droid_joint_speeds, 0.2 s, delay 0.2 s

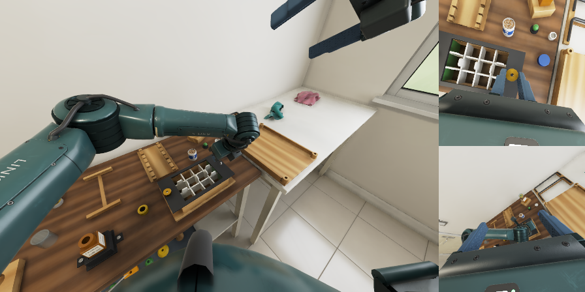R joints 93 57 -33 123 -87 89 61, 402 -177 479, 69 50 -52, 32 -86 -39, 110. L joints 95 -4 -103 81 -110 93 118, 493 -48 119, 43 27 -86, 53 -85 -1, 25. Torso joints 364. Base. Camera 113 -9 500, 75 -8 -66, -11 -99 0

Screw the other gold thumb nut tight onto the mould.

[-0.01, 0.02, 0.02, 0.01, 0.01, -0.01, -0.01, 0.00, -0.06, -0.06, -0.04, -0.07, -0.04, -0.03, 0.02, 0.99, 0.000, 0.000, 0.000, 0.00]
